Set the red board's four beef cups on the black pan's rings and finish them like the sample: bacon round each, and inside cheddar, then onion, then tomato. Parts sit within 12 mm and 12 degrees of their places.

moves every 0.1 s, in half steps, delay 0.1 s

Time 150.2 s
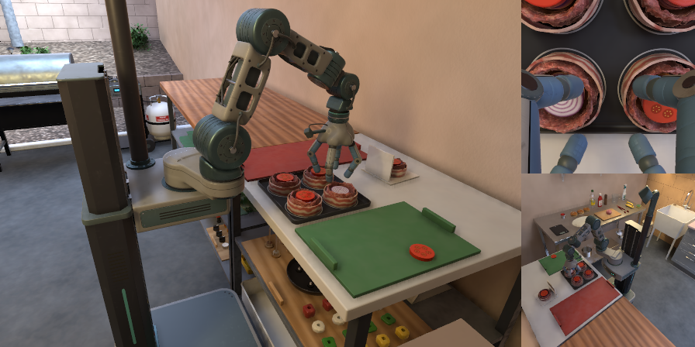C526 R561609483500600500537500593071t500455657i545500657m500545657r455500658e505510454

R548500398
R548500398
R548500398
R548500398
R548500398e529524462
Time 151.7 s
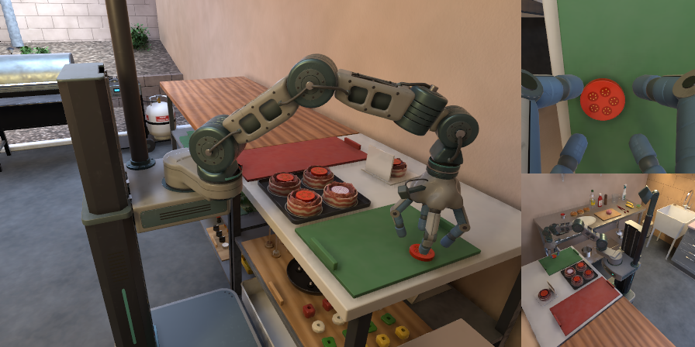C526 R597616409500600501537500593072t500455657i545500657m500545657r455500658e530532428

hold
R499500503
R501500502
hold
R500502500i499500500m500499500r501500500
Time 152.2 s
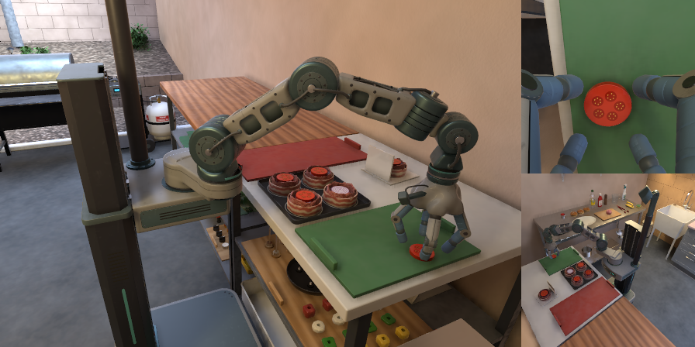C526 R597616409500600500538500593072t500455657i545500657m500545657r455500658e530532428

R500514500t500504500i494500499m500494499r506500499
R500528500t500503500i498500500m500497500r503500500
R500528500t500503499i495500499m500495499r505500499
R500518500t500501500i501500500m500501500r499500500
Rm500501500r499500500
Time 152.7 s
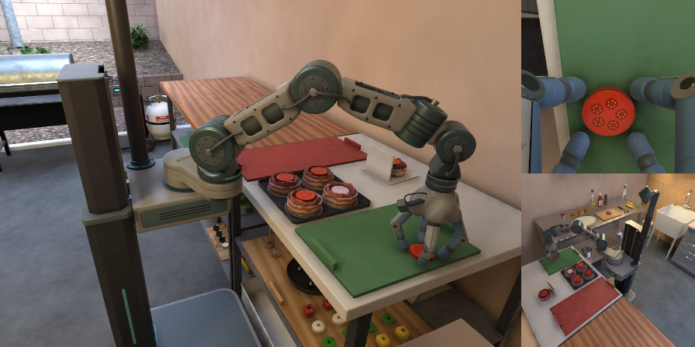C526 R597621409500600500538500593064t500458657i541500657m500541657r459500657e531533427

Rt500499501
R500502500
hold
Rt500506500i495500500m500495500r505500500
Rt500512500i489500500m500489500r512500500
hold
Rt500502500i498500500m500498500r502500500
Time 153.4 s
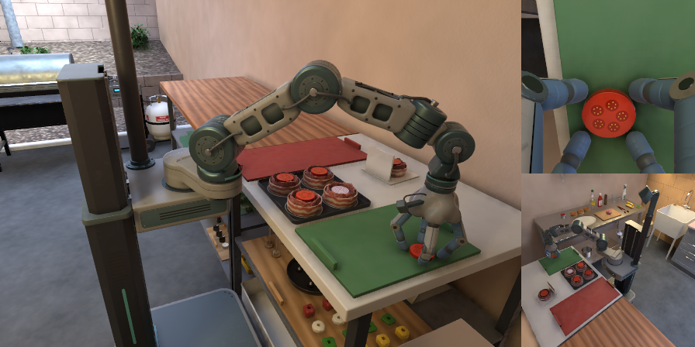C526 R597621409500600499538501592051t500465658i536500657m500536657r465500657e531533428

Rt500504498i495500498m500494498r506500498
Ri494500498
Rt500505498i493500498m500493498r507500498
hold
Rt500504499
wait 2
R500488500t500505499i492500498m500492498r508500498
R499472503m500491497r509500497
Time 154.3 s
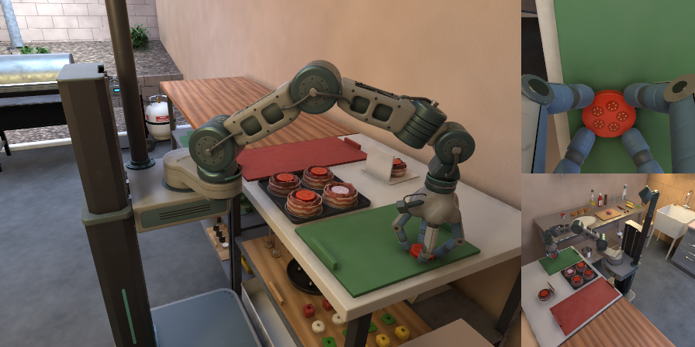C526 R597621409500600500538500593047t500468657i534500657m500534657r467500657e531533428

R492452518t500505498i492500497
R480442539e469466515
R468454565
R459476581
R454490591
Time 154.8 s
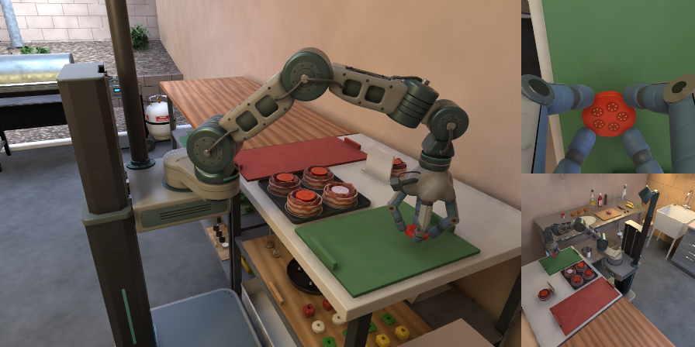C526 R592610419501600499538500592045t500469656i533500656m500533657r468500657e523523433

R453496594
R452500592
R454500591
R455500593
R453500594
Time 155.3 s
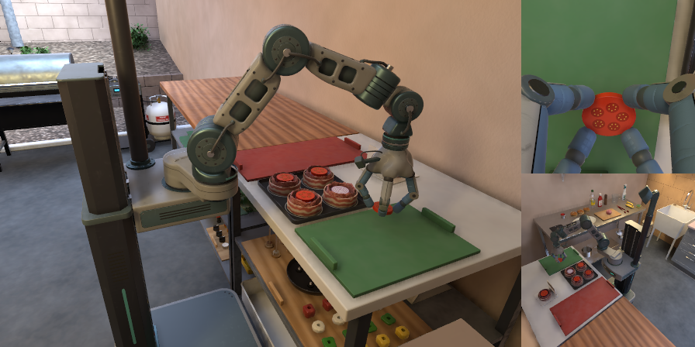C526 R579610443501600499538500593045t500469656i532500656m500532656r469500657e512514443

R453500594
R454500591
R457500588
R459504581e480496522
R469508562
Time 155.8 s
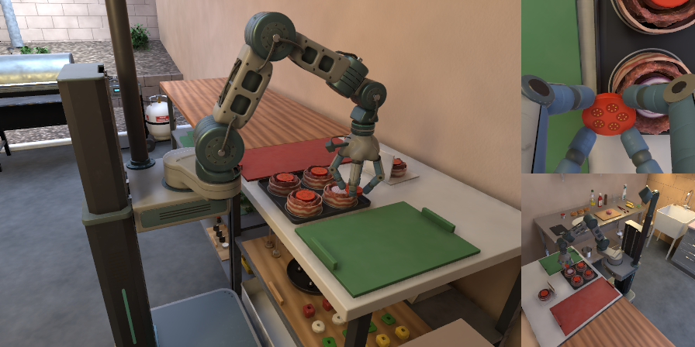C526 R567610467501600499538500593044t500469656i532500656m500532656r469500656e505510450

R479510537
R492508518
R496504508
hold
hold
